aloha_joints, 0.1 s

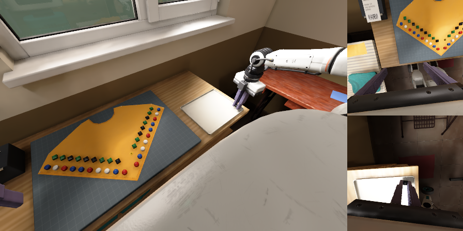R joints 53 94 -73 86 -86 70 -87, 324 -617 827, 0 0 -100, -98 21 0, 15. L joints 104 59 -81 126 -71 102 -110, 340 230 1040, 0 0 -100, 0 -100 0, 128. Torso joints 356. Base. Camera 132 -47 1322, 52 -39 -76, -60 -80 0
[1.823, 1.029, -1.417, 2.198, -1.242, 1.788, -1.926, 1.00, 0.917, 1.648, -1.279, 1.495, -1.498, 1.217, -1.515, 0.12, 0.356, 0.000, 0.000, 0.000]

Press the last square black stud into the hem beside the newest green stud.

[1.823, 1.029, -1.417, 2.197, -1.242, 1.788, -1.927, 1.00, 0.940, 1.672, -1.235, 1.556, -1.508, 1.282, -1.481, 0.00, 0.356, 0.000, 0.000, 0.000]
